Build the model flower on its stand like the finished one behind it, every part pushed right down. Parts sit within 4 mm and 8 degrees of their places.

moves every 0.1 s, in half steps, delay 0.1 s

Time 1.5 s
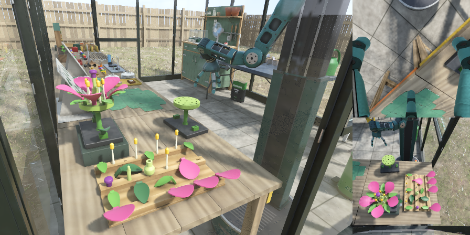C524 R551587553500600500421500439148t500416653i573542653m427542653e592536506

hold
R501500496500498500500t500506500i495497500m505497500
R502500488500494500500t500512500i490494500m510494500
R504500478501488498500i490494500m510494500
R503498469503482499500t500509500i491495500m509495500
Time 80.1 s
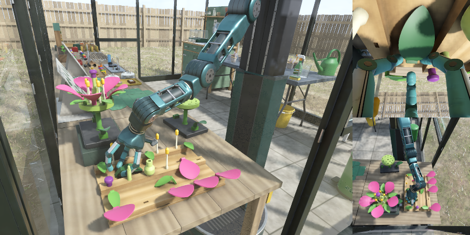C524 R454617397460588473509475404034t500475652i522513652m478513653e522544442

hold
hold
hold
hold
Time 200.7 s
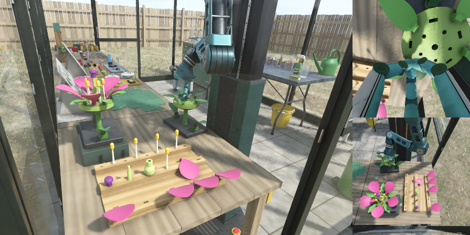C524 R510583487500600500598500519000t500495651i505503652m495503651e533528424

R501460504501496498500t500496501i502501500m497501501
R501456498499490497500t500495501i504502500m496502501
R493470485496478499500
R485484471496468499500i502501500
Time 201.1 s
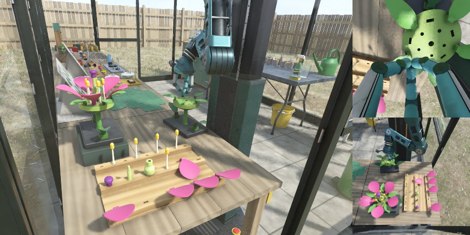C524 R510575487501600500597499524002t500490652i508505652m492505652e534529426

R479496463495464496500
R479500458495462496500
R481502457495462496500
R483504458494462498500
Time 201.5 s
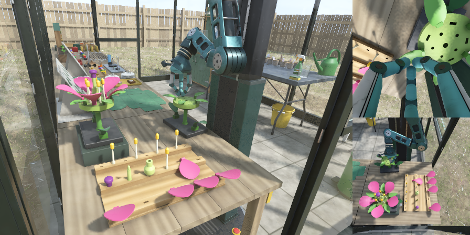C524 R506574478504600497587498549005t500489652i509505652m491505652e543529429

R483506460494462498500
R483506460494462498500
R483508460494460498500
R485510460492460497500
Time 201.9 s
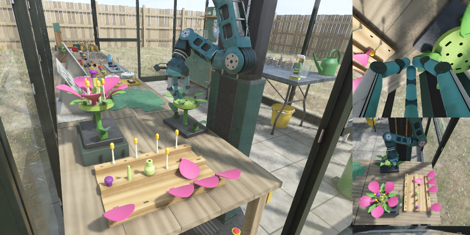C524 R503575470508600495570498572005t500489652i510505652m491505652e554530436

R486512461493462495500
R486514461493462495500
R486516461495462496500
R488518462495462496500
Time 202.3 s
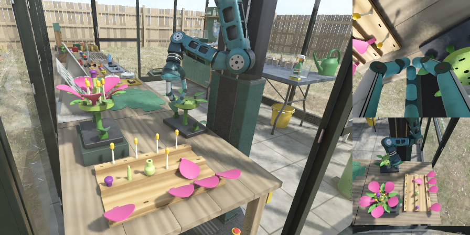C524 R501578462512599494549499587005t500489652i510505652m491505652e558532447

R488518462493462495500
R489518460493462495500
R492516459495462496500
R494516457495462496500
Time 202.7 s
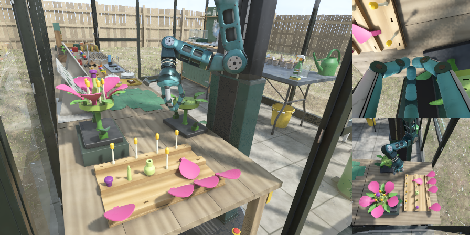C524 R498582453518598495520501598005t500489652i510505652m491505652e556534458

R497518454496462499500
R500520453496462499500
R505520451497462501500
R510520448497462501500
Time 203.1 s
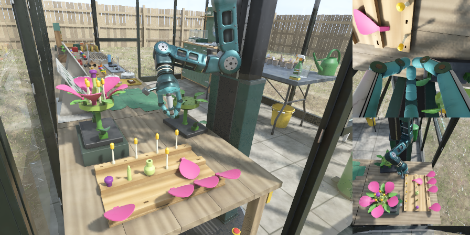C524 R498585444520598498495503600005t500489652i510505652m491505652e551535465

R515520448497462503500
R517520447496460505500
R519520447498462506500
R522520446498462506500
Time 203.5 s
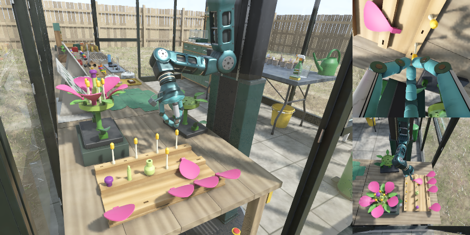C524 R501590432517598503463503593005t500489652i510505652m491505652e547536470

R522520446498462506500
R522520444498462506500
R524520445499462504500
R524520445499462504500
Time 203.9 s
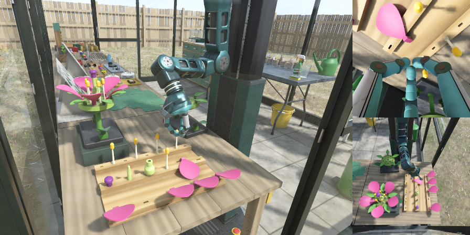C524 R506594422512599507441502581005t500489652i510505652m491505652e541537473

R524522445499462504500
R524522445498462506500
R524520445498462506500
R526518446499462504500
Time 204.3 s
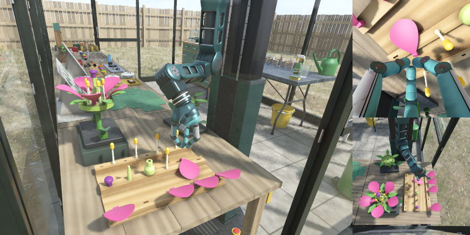C524 R511599409505599509419499558005t500489652i510505652m491505652e533538469

R526518446501462504500
R525518448501464504500
R520516456499470504500
R516512468499478502500
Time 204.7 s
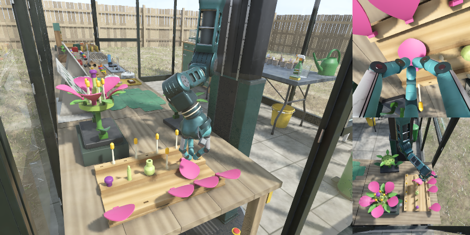C524 R517603398499599510406495535005t500489652i510505652m491505652e527538459

R508506484499488502500
hold
hold
R500498500
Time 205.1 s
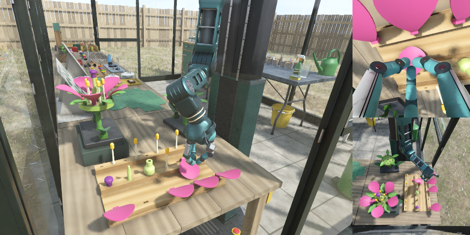C524 R518605395497599510404494527005t500489652i510505652m491505652e526538455

hold
R500514500
R497540501500496500500
R497556501
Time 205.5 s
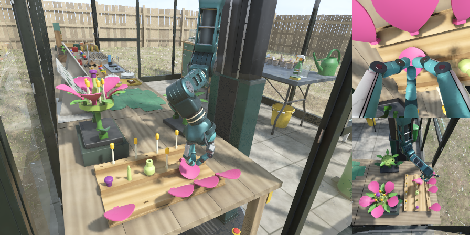C524 R518607395497599510404494527005t500489652i510505652m491505652e526538455

R497558501500496500500
R499548504
R499534504
R498520506
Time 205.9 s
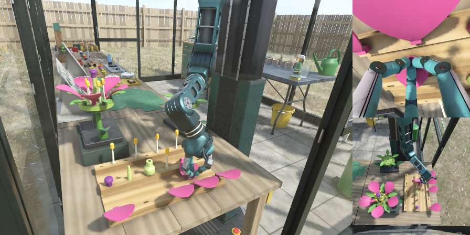C524 R518618395497599510403494525005t500489652i510505652m491505652e525537452

R497508509
R497502514
R496498518
R493498519
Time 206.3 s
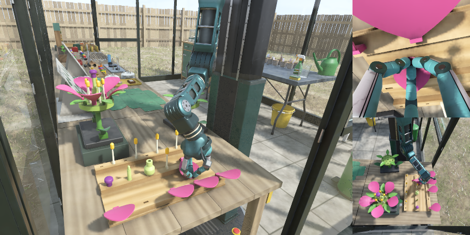C524 R517619397497599510403494525005t500489652i510505652m491505652e525537453

R493500519m498501501
R493500519
R494500517
R495500513m497502502
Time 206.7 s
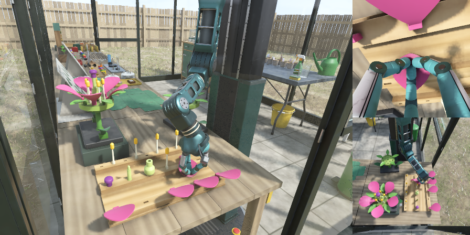C524 R516619401497599510403494525004t500489652i509505652m492505651e526538456

Rm496502502
hold
Rm495503502
Rm495503503
Rt500494500i505503500m489507503
R499498502t500488500i510506500m482510502
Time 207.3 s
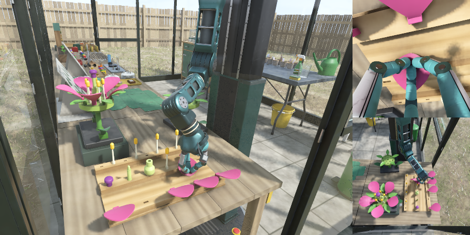C524 R515619402496599510403494525004t500489652i509505652m492505651e526538457

R500492500t500487500i512507500m478513502
R501484496m479512501
R501474496m483510501
R499460502m494504501
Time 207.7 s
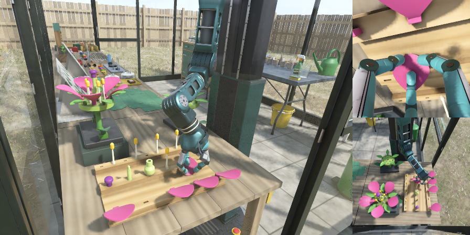C524 R515617402496599510403494525033t500476652i520511652m476514652e527538457

R495454507506498502500m506497500
R493458514518496504500m510494500
R493472519527496508500
R493486519533494510500
